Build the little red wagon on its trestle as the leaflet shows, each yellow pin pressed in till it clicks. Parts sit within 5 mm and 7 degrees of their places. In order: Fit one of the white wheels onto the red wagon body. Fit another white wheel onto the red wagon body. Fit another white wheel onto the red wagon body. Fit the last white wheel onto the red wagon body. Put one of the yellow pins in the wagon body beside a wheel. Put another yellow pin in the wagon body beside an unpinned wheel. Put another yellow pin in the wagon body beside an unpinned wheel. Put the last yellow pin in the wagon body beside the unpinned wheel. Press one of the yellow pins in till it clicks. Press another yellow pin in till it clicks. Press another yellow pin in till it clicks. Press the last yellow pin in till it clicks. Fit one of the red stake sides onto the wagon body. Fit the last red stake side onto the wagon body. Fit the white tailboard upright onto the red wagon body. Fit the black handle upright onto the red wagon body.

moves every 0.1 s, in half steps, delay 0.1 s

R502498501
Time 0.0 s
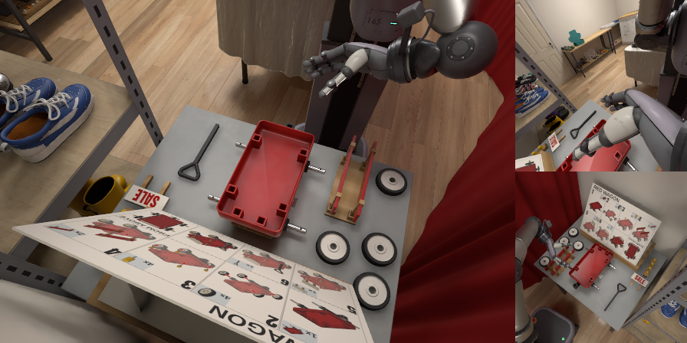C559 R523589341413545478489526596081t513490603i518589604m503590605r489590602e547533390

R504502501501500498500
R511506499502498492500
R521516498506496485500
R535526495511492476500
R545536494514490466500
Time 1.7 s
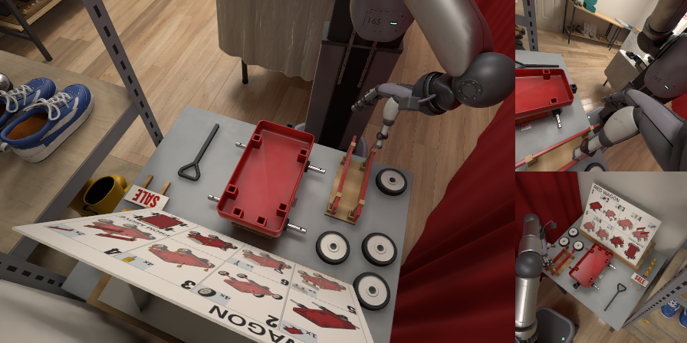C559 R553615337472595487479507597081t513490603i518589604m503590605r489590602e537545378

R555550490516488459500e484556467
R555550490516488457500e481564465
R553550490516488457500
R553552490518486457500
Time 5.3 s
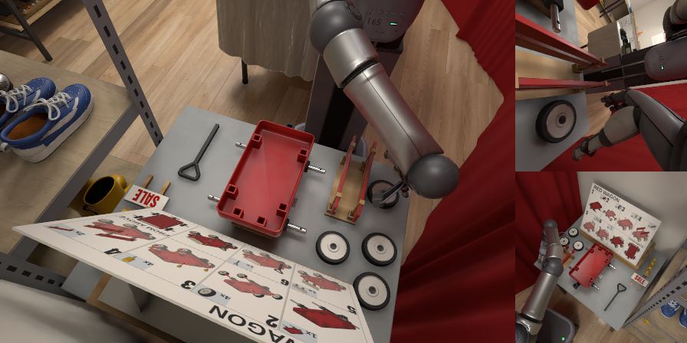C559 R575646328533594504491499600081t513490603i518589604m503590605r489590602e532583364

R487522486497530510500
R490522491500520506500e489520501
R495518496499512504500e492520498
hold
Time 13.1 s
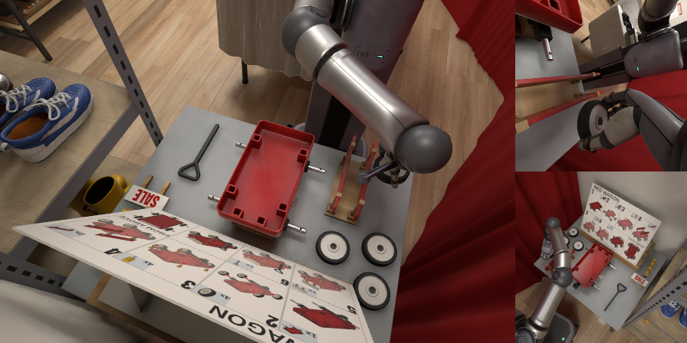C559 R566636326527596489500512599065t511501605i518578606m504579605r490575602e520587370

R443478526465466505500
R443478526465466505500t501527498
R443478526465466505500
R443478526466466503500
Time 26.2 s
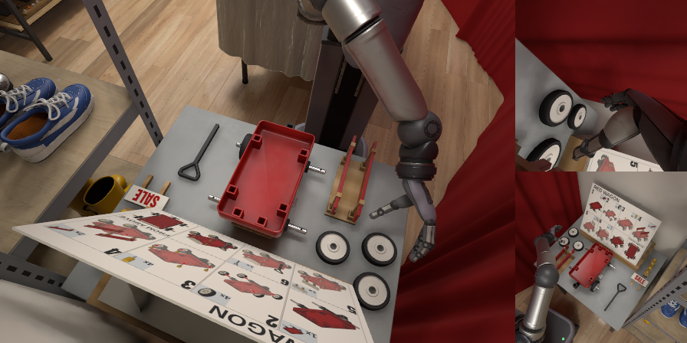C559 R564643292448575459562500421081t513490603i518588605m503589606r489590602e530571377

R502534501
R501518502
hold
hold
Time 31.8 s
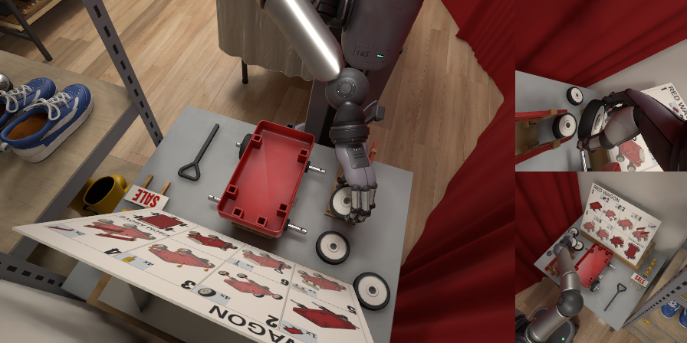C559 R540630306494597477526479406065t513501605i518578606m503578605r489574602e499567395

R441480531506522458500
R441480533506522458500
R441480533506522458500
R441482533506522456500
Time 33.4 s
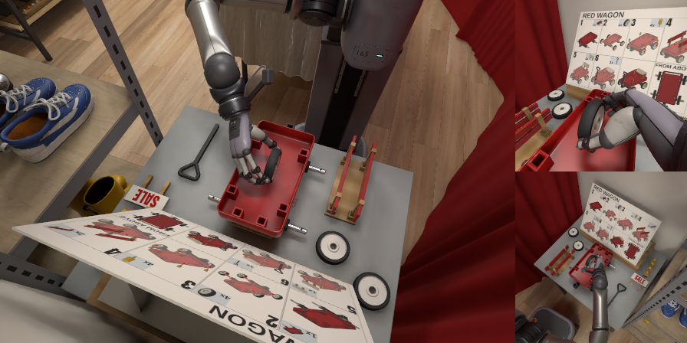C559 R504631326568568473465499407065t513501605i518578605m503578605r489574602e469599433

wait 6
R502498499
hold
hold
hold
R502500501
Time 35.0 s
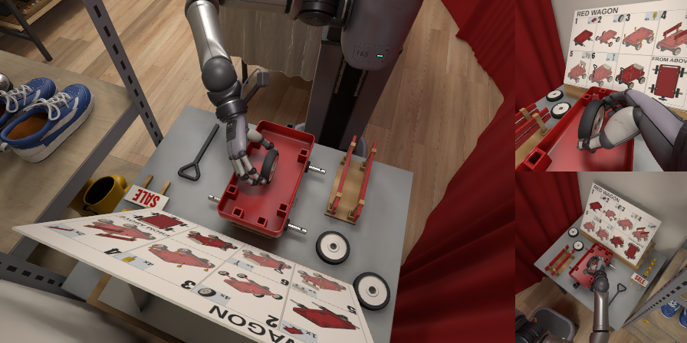C559 R503633327570566472463500407065t512501605i518578605m503579605r489574602e468601434

R502508499
R502506499
hold
R502500501
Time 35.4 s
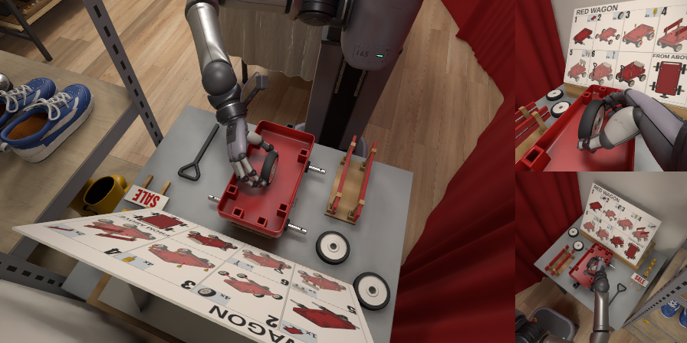C559 R503635326570565472463500407065t512501605i518578605m503579605r489574602e468602434

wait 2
Rt501513501i500491501m500495500
Rt499500500i499500500m500499500
Rt500499500i500502500m500502500r500502500
Rt500498500i500503500m500503500r500503500
Rt500497500i500503500m500504500r500505500
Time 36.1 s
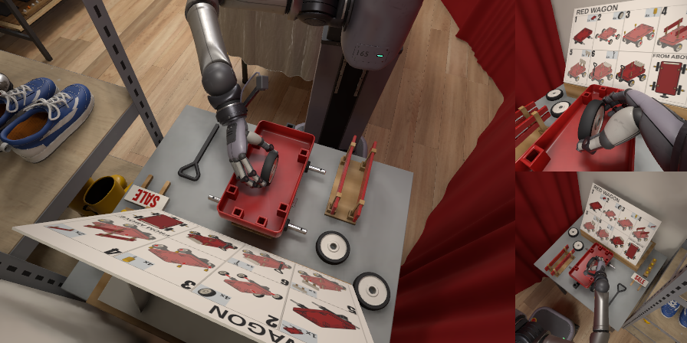C559 R503635326570565472463500407069t512499605i518580605m503580605r489575602e468602434

hold
Ri500502500m500503500r500504500
Rt500499500r500506500
R504498501501500504500t500496500i500504500m500504500r500507500
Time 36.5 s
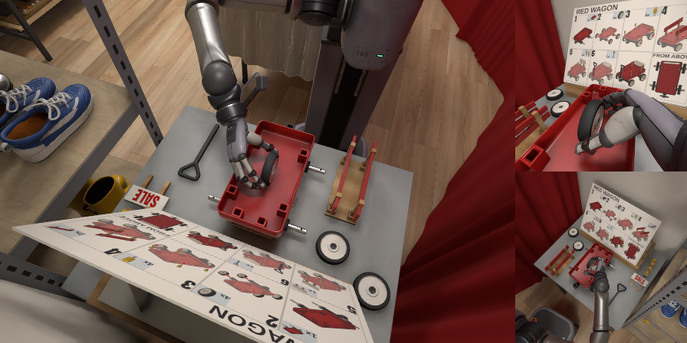C559 R503635326570565472463500407075t512496605i518583605m503584606r489580602e468602434

R504498501504500509500r500506500
R506498500508500517500
R507496498511500526500t501499500
R509496496515500535500
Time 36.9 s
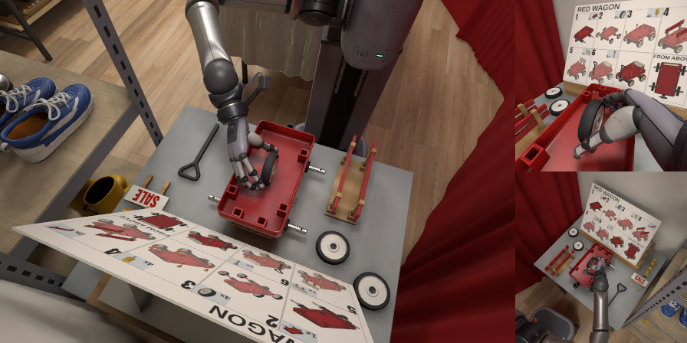C559 R503635327568569473463500407081t512492604i518587605m503587606r489587602e468601434

R509494496516500540500
R509494496517500542500
R509494498517500544500
R509494498517500544500
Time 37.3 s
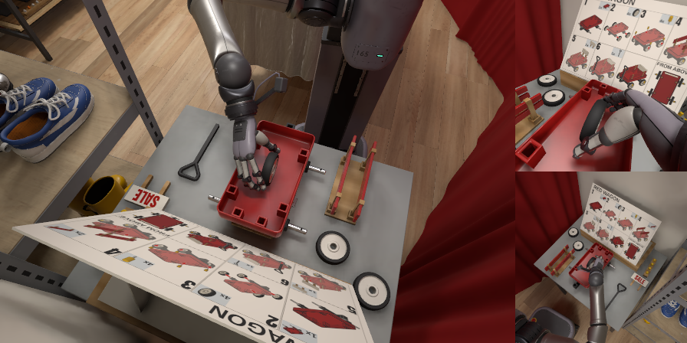C559 R504635326551583480463500407081t513491604i518587605m503587606r489588602e470593429

R509496498517500544500
R509496496517500542500
R509496496517500542500
R509496496517500542500
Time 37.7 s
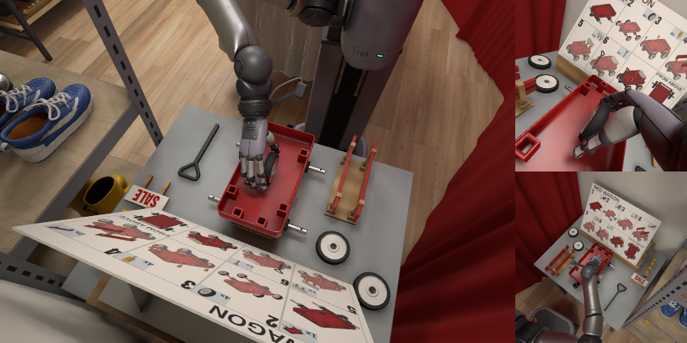C559 R504635326528595489463500407081t513491604i518587605m503587606r489588602e474583423

R511498497517500542500
R509498496514500537500
R509498498510500530500
R504498499507500519500
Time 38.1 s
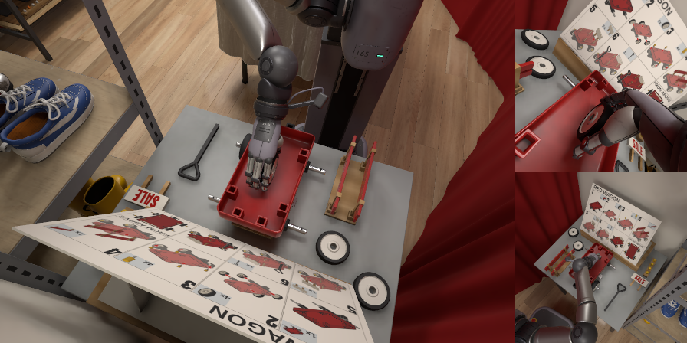C559 R505635326505600498463500407081t513491604i518587605m503587606r489588602e481574416

hold
hold
hold
Rt500504501i500495501m500497500r500496500
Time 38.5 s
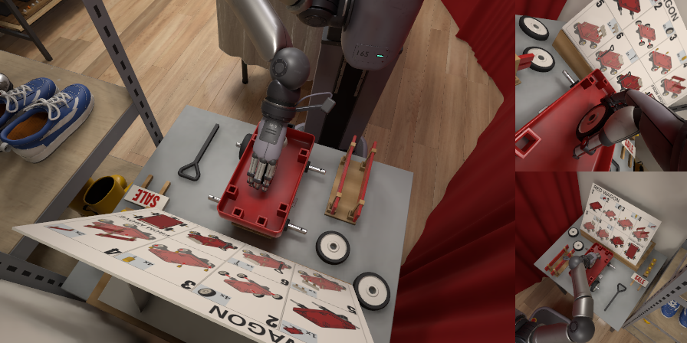C559 R505635326497600502463500407081t513491604i518587605m503587606r489588602e483572413

Rt500512501i500488501m500489500r500488500
Ri500494500m500489500
Rt499503500i500497500m500496500r500495500
Rt499502500r500498500
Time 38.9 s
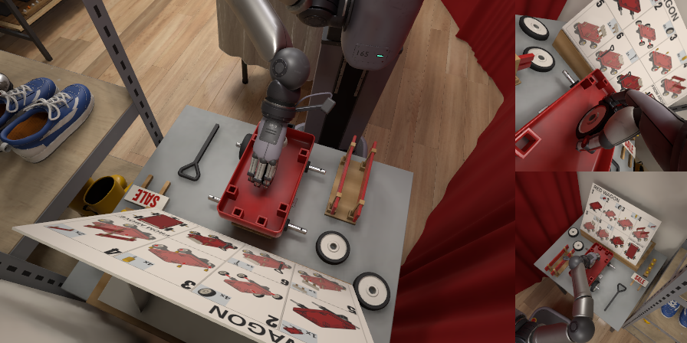C559 R505635326497600502463500407068t513499605i518580605m503580606r489577602e483572413

Rt500514501i499492501m500497500
Rt501526501i499487501m500493500
Rt502528499i499485500m500492499
Ri500483500m501490499r500498500
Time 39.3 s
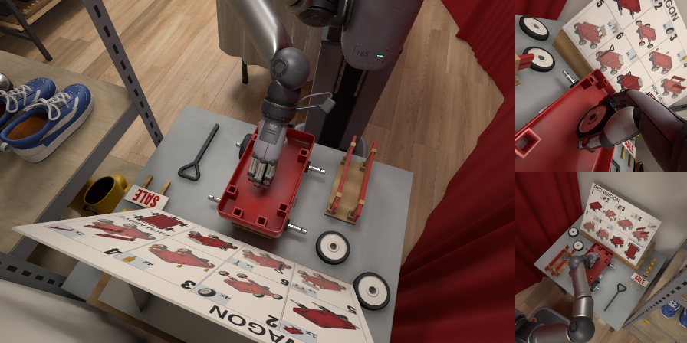C559 R505635326497600502463500407066t513501605i517579606m503580606r489576602e483572413

hold
Rr500499500
Rt501526498
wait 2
R502494501
R504486501
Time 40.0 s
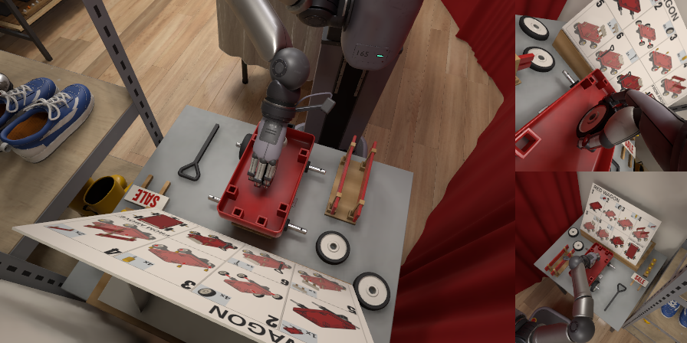C559 R505635326497600502463500407065t513502605i518579606m504580605r489574602e483572413

R504474501
R504464499
R508458492
R516458480
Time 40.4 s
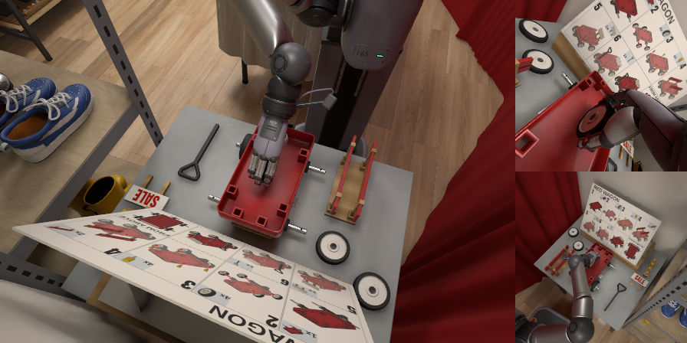C559 R505632326497600501463500407065t513502605i518579606m504580605r489574602e484571414

R533460457499502502500
R551466435
R564478418
R572494408501500502500
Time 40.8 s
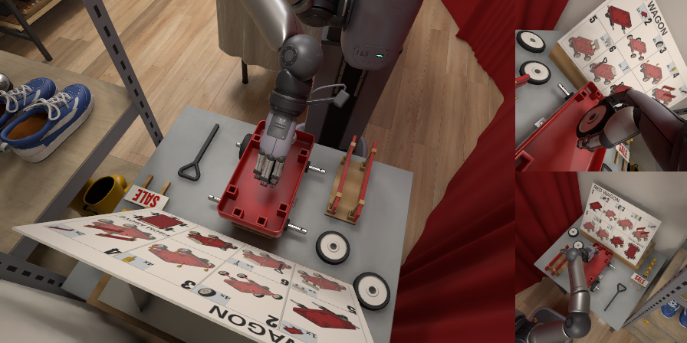C559 R509625320496600502462500407065t513502605i518579606m504580605r489574602e489567409

R571520410
R567546415499500502500
R557570429
R547586443
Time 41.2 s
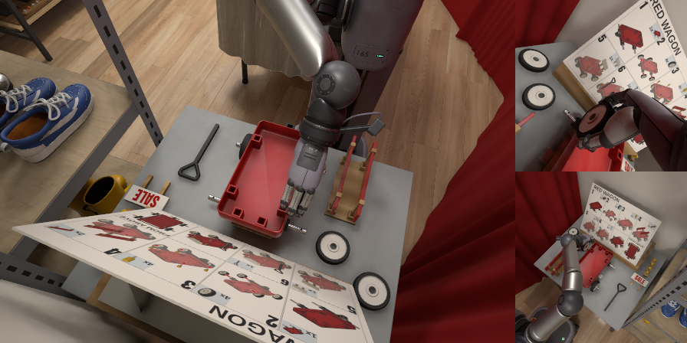C559 R521627305495600503462501408065t513502605i518579606m504580605r489574602e500568393

R532592461499502502500
R520590479
R511578491
R505564497
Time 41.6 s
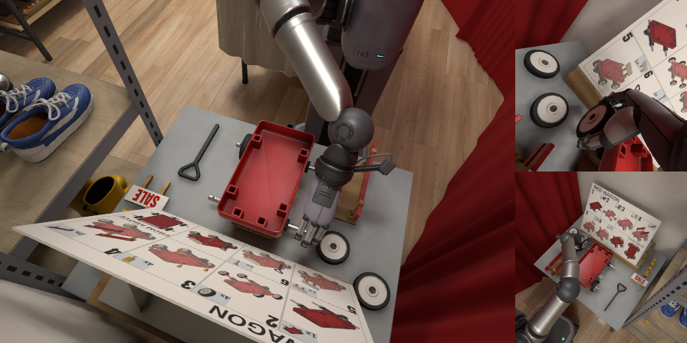C559 R527642297494600503461500408065t513502605i518579606m504580605r489574602e507574382

R502546501
R501530502
hold
hold
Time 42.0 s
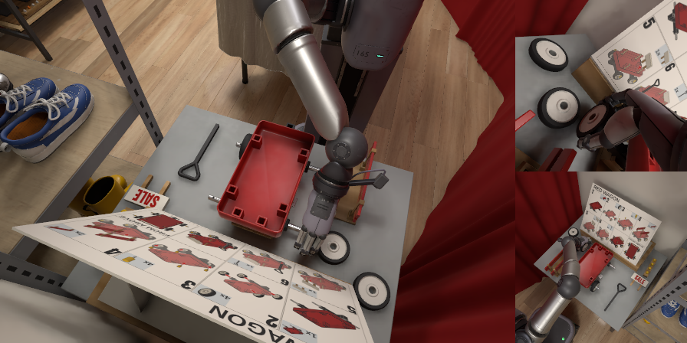C559 R527652296494600502461500408065t513502605i518579606m504580605r489574602e508578380

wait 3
R502498501
Rt502523499i499486501m499491500
R499498502t502519500i499488501m499492500
R496498505498498499500t501516500i500490501m499493500
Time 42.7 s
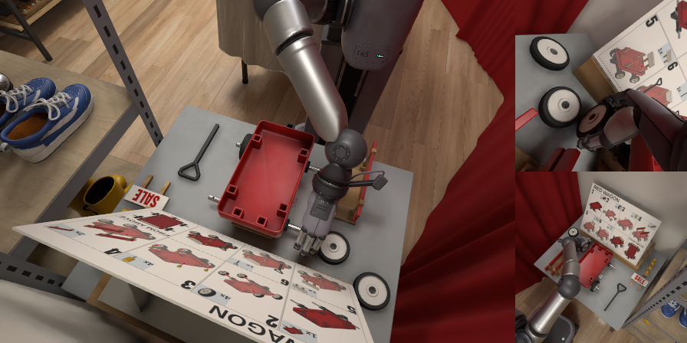C559 R527653296494600502461500408065t513502605i518579606m503580605r489574602e508578379

R492498506t500513500i500490501m500494500
R490498507t499512501
R490498507t499511501i500491501m500495500
R490498506i500492501
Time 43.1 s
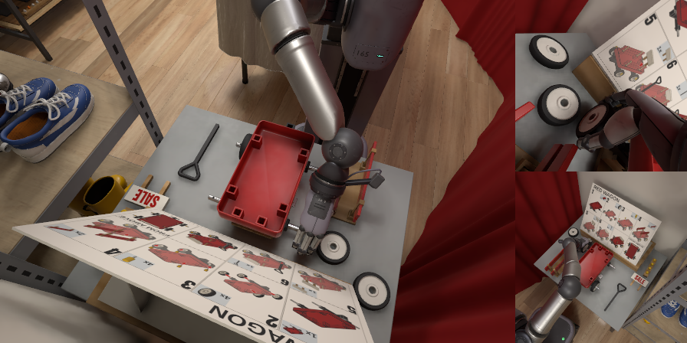C559 R526653297495600502462499408066t514501605i518579606m503579605r489574602e507578380

R490498506503500505500t500511501m500496500
R490498506505500512500i500493500
R492498506508502517500t500510500
R493500504509500521500
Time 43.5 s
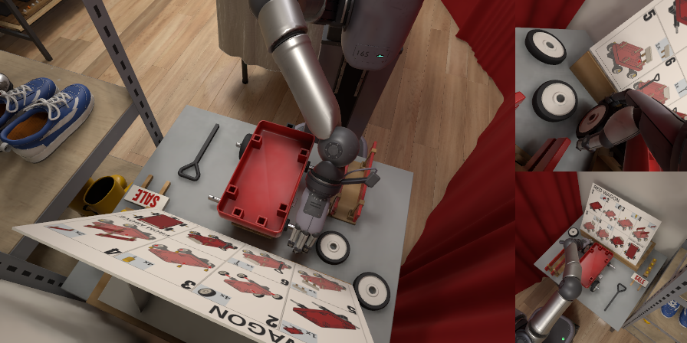C559 R524653298492600503462500408066t513500605i518579606m503579605r489574602e506577381

R493500504510500524500
R493500504509500526500t499510501
R492500506509500526500i500494501
R492500506510500524500
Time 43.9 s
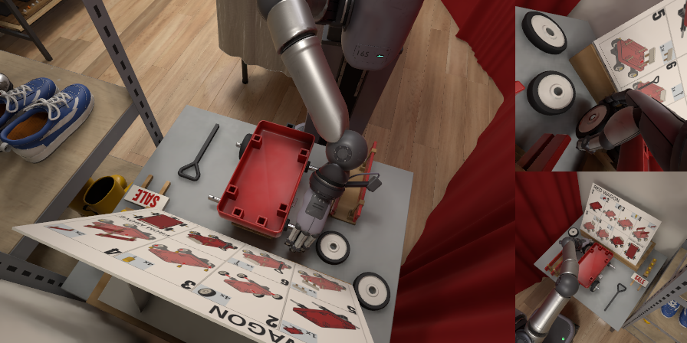C559 R522653298480598508462500408066t513500605i518579605m503579605r489574602e511577379

R492502506510500524500
R492502506510500524500
R492502506509502526500
R490502506510500524500
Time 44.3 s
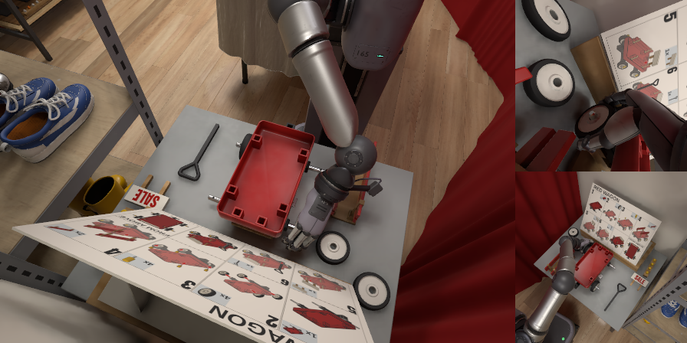C559 R520653299466593513462500408067t513500605i518579605m503580605r489574602e515577377

R493502504510500524500
R493502504509500519500
hold
R497500503502500507500
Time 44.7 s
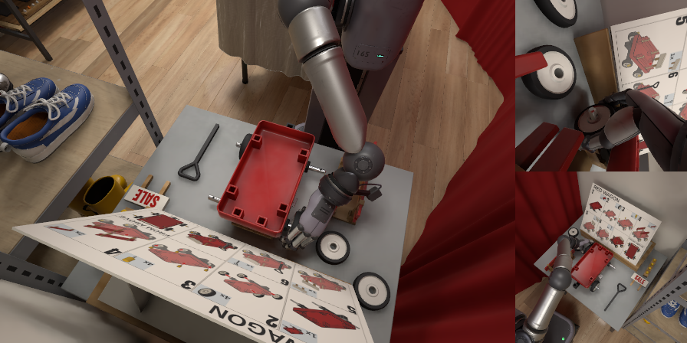C559 R518653300456588518462500408067t513500605i518579606m503580605r489574602e520578374

hold
hold
hold
Rt500507501i500495501m500497500
Rt500502500i500498500m500499500
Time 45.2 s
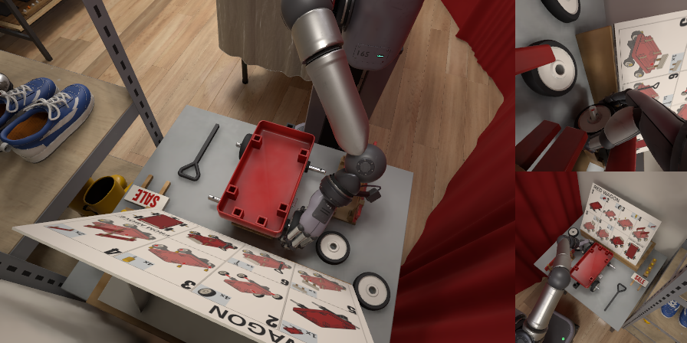C559 R518653300452586519462500408067t513500605i518580606m503580606r489574602e520578374

Rt500499500i500501500m500501500r500501500
Rt500498500i500502500m500502500r500503500
Rt500497500i500503500m500503500r500504500
hold
Rt500499500
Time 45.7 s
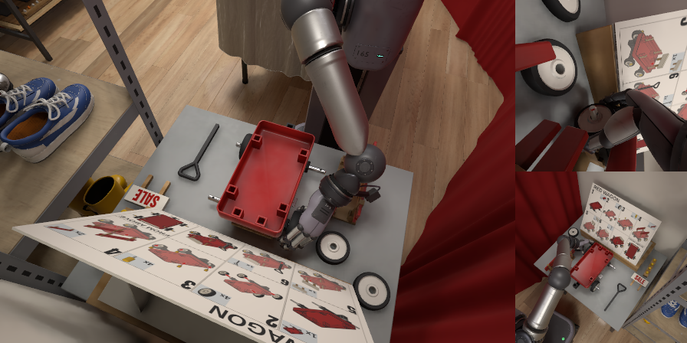C559 R517653300452585520462500408074t513496605i518583605m503583606r489578602e520578374

hold
Rt500501500
Rt500500501i500501500m500501500r500503500
Rt500499500r500507500
Rt500498500m501501500r500506500
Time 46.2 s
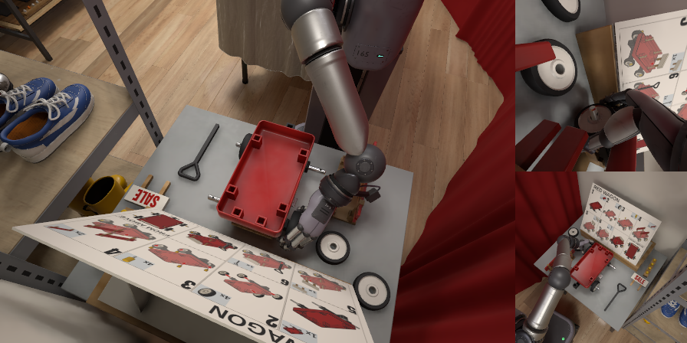C559 R517653300452586520462500408074t513497605i518584605m503583606r489579602e520578374

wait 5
R501498502
hold
hold
hold
R504494499t500495499i500505499m500505500r500505500
R509486498
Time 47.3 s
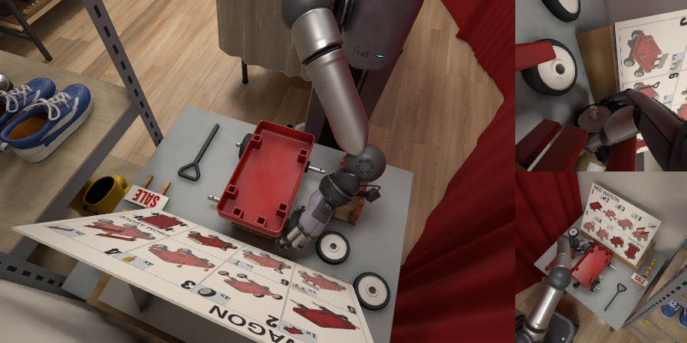C559 R518653300452586519462499408077t513495605i518584605m504584606r489585602e520578374

R516472494
R521460493
R523446492
R521436491500498500500
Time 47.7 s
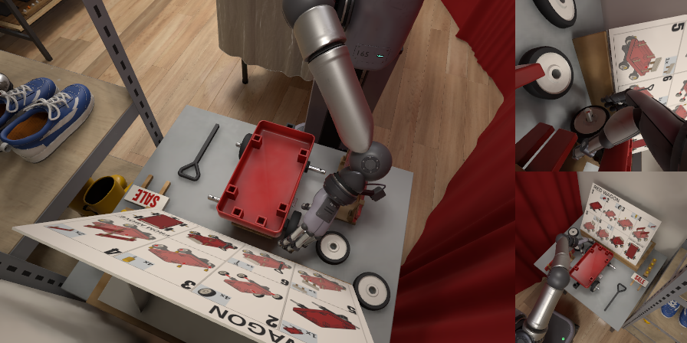C559 R519650299452585519462499408081t513490603i518589604m503589606r489590602e521577374

R524436490499492502500
R527442485499484504500m500501500
R538458477500474506500
R544472469500464506500
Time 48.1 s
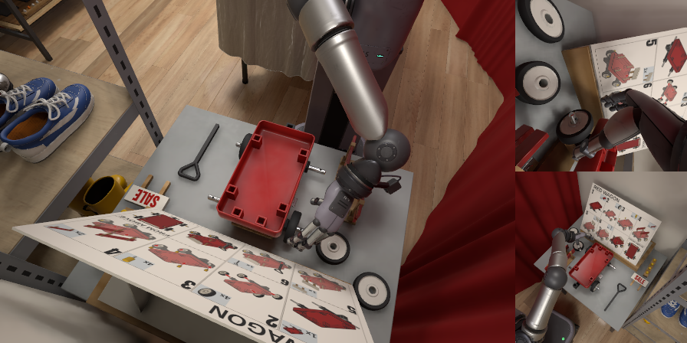C559 R523640297451585517465499406081t513490603i518589604m503589606r489590602e523574376

R551484465500456508500
R552490463498454508500
R554494463498454508500
R554494463498454508500
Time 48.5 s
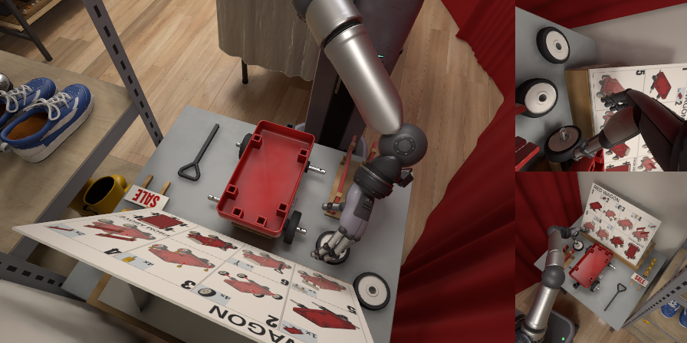C559 R531636291444583505488498401081t513490603i518589604m503590606r489590602e525574376

R556496464498452508500
R554498463497452510500
R552508463499452510500
R552520463499454510500
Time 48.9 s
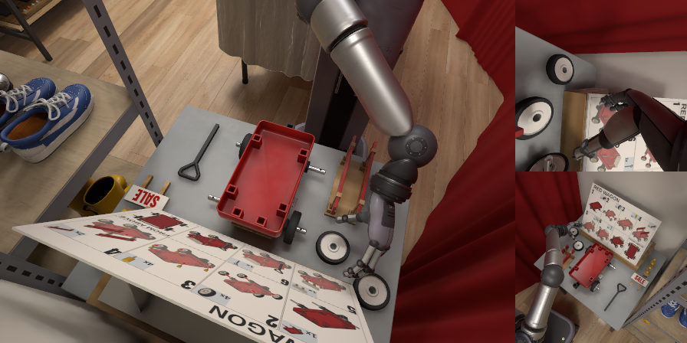C559 R540635284441580489515497401081t513490603i518589604m503590606r489590602e527575374

R554538461500452508500
R554552461498454508500
R551560465498454508500
R547560467498458508500
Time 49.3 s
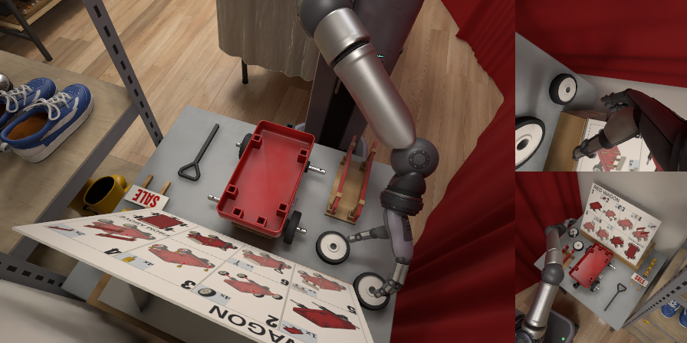C559 R548641277442577473541499409081t513490603i518589604m503590606r489590602e529580371

R537550473498466506500
R526536480499476504500
R515520490499486502500
hold
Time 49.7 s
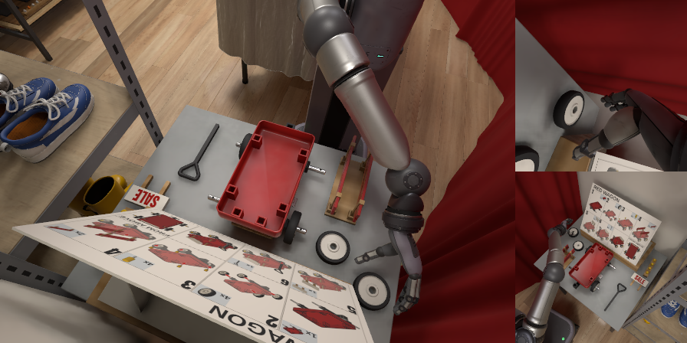C559 R555650271447575460559500420081t513490603i518589604m503590606r489590602e531588368

hold
hold
hold
R501506502t500505502i500499501m500499500r500497500
R501516502t500509502i499496501m500498500
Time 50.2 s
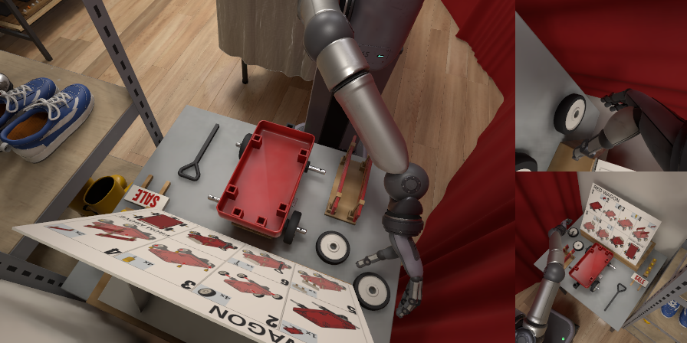C559 R556651271447574459562500421081t513490603i518589604m503590606r489590602e531589367

R503532503t500503501i500499500m500499500
R502542501t500499500i500499501m500497500r500499500
R502544501
R502540501
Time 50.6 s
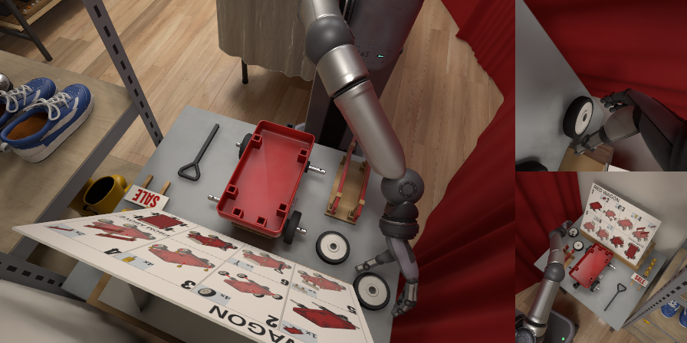C559 R556657271447574459562500421080t513494605i518587605m503587606r489587602e532591367

R501530502
R501522502
hold
hold
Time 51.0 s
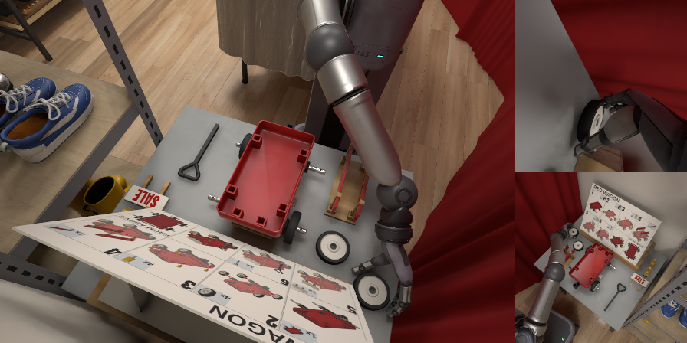C559 R556662271447574459562500421081t513493604i518586605m503586606r489587602e533595366

hold
Rt500505500i500496500m500497500r500496500
Rt500510500i500489500m500489500r500489500
Rt500507501i500496501m500498500r500494500
Rt500516501i500492501m500496500r500496500
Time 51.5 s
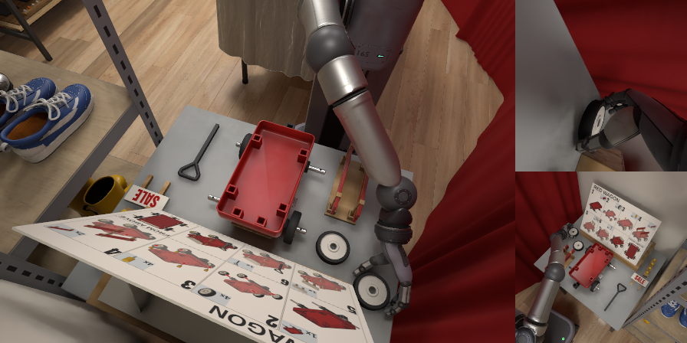C559 R556662271447574459562500421070t513498605i518581606m504582606r489581602e533595366

Rt501526500i500487501m500495500
Rt501526499i499484501m500492500
Rt501525498i499482500m500491499r500498500
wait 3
R501494502
